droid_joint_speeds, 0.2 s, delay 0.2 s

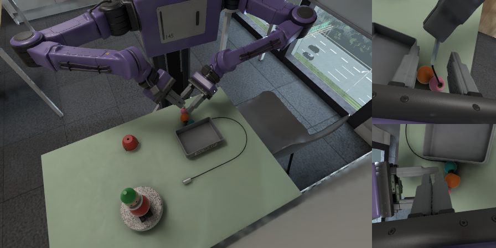R joints 100 75 86 134 81 60 25, 435 -127 128, 31 57 -76, 38 -81 -45, 6. L joints 85 38 82 124 36 30 35, 423 -104 88, 30 -84 -45, -94 -34 1, 44. Torso joints 699. Base. Camera 845 -249 672, -50 17 -85, 35 94 -2

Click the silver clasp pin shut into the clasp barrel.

[0.00, 0.00, 0.00, 0.00, 0.00, 0.00, 0.00, 1.00, 0.00, 0.00, 0.00, 0.00, 0.00, 0.00, 0.00, 1.00, 0.000, 0.000, 0.000, 0.00]
